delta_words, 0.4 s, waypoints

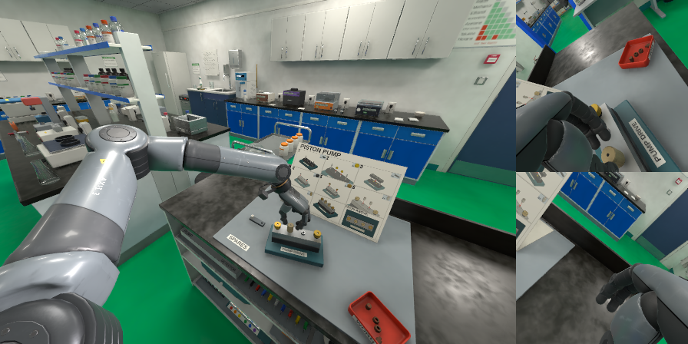R 556 361 146, -1 100 0, 59 0 80, 56, tips 17 11 124, 27 83 125, 6 83 124, -16 83 121. L 117 456 414, -8 100 2, -96 -8 27, 26, tips 17 -25 123, 25 -68 125, 6 -68 125, -13 -40 66. Base. Camera 583, 0 52 85, 100 0 0

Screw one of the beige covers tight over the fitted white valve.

R down 1 close 1t500500500i500500500m500500500r500500500 L right 3 up 1 near 1 tipnear 1 ccw 32 tipright 1 open 1t500501500i500500500m500500500r500499500 B500500500
